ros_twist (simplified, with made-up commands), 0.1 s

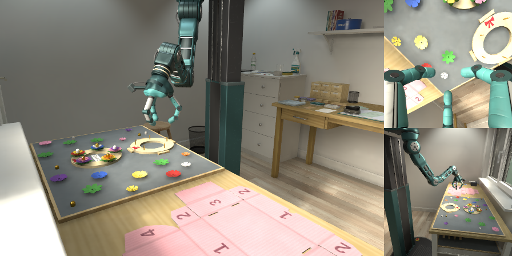R 375 396 171, -1 0 -100, -82 -57 0, 56, tips 0 -36 142, 32 18 142, -32 18 142. Base. Camera 660 1282 416, -40 -87 -28, -91 42 0

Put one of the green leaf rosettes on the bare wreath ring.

twist: {linear: {x: -0.001, y: -0.002, z: -0.079}, angular: {x: 0.00, y: 0.00, z: 0.00}}
gripper: {position: 0.057}
thumb: {thumb_x: 0.000, thumb_y: 0.000, thumb_z: 0.000}
index: {index_x: 0.000, index_y: 0.000, index_z: 0.000}
middle: {middle_x: 0.000, middle_y: 0.000, middle_z: 0.000}
cmd_vel: {linear: {x: 0.000, y: 0.000}, angular: {z: 0.00}}
